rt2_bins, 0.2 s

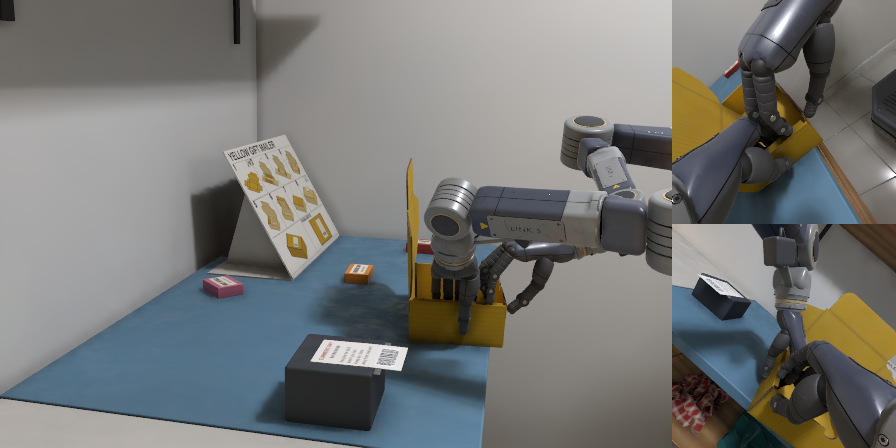R 542 98 897, 43 8 -90, 88 16 44, 25, tips 15 27 124, 21 67 125, 4 66 125, -13 67 121, -28 69 109. L 600 119 855, -1 3 -100, 7 100 3, 4, tips 15 -48 124, 21 -67 125, 4 -66 123, -12 -65 120, -28 -66 109. Base. Camera 609 1221 1253, 18 -96 -21, -98 -18 1

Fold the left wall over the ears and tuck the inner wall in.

0 127 128 123 128 128 128 188 128 128 128 128 128 128 128 128 128 128 128 128 128 128 128 128 128 128 128 128 128 255 128 128 128 128 128 128 128 128 128 128 128 128 128 128 128 128 128 128
